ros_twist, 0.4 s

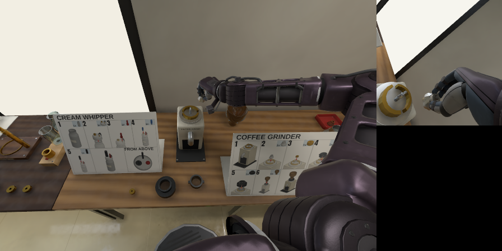R 542 -262 323, 42 -5 -91, 89 20 40, 12, tips 12 23 104, 20 47 105, 5 49 105, -9 36 47, -18 35 42. Base. Head -22 51. Camera 121 -32 725, 58 -23 -78, -37 -93 0

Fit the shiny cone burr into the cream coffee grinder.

twist: {linear: {x: 0.021, y: 0.061, z: -0.015}, angular: {x: -0.04, y: 0.56, z: 0.42}}
gripper: {position: 0.000}
thumb: {thumb_x: 0.000, thumb_y: 0.000, thumb_z: 0.000}
index: {index_x: 0.000, index_y: 0.000, index_z: 0.000}
middle: {middle_x: 0.000, middle_y: 0.000, middle_z: 0.000}
ring: {ring_x: 0.000, ring_y: 0.000, ring_z: 0.000}
little: {little_x: 0.000, little_y: 0.000, little_z: 0.000}
cmd_vel: {linear: {x: 0.000, y: 0.000}, angular: {z: 0.000}}
head: {pan: 0.00, tilt: 0.00}
